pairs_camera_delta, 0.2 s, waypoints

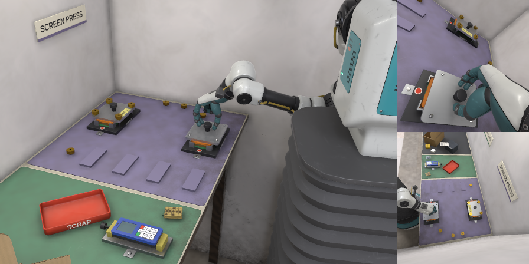R 30 -27 1290, -4 86 50, -84 -30 45, 39, tips 15 20 124, 24 73 126, 6 73 125, -10 40 66, -21 39 60. Base. Camera 687, 4 -86 -50

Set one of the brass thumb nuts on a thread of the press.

position x=+0 y=-2 z=-1 grip=+1 thumb thumb_x=+0 thumb_y=-1 thumb_z=+0 index index_x=+0 index_y=+0 index_z=+0 middle middle_x=+0 middle_y=+1 middle_z=+0 ring ring_x=+0 ring_y=+0 ring_z=+0 little little_x=+0 little_y=+0 little_z=+0
